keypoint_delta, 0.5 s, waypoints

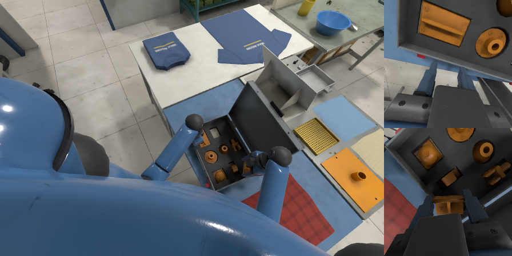R 256 777 195, -26 96 7, 11 -5 99, 63. L 8 799 326, -1 100 0, 50 1 -87, 44. Base. Camera 888, 0 89 46, 100 0 0

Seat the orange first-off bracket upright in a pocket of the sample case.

R388512679532502493472499475 L510501501505499503496499498 B500500500
